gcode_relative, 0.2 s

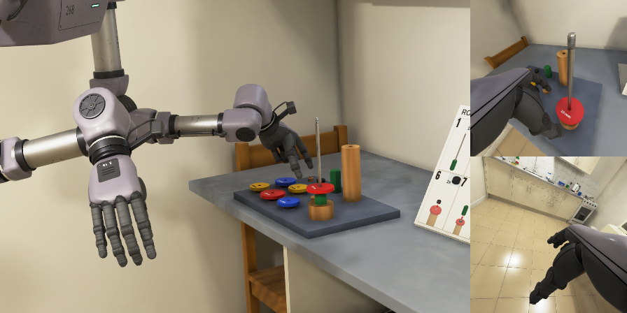R 307 -393 228, 24 -2 -97, 28 -96 9, 96, tips 15 -12 123, 26 105 124, 5 106 125, -16 106 122, -40 102 103. L 440 355 138, 39 -7 -92, -6 -100 5, 52, tips 15 -1 125, 25 -92 126, 5 -44 74, -11 -40 66, -27 -38 59. Base. Camera 702 -1442 623, -22 95 -24, 97 21 -7

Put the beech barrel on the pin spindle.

T2 G91 G1 X-1.7 Y0.7 Z1.9 A0.0 B0.0 C0.0 S52.7
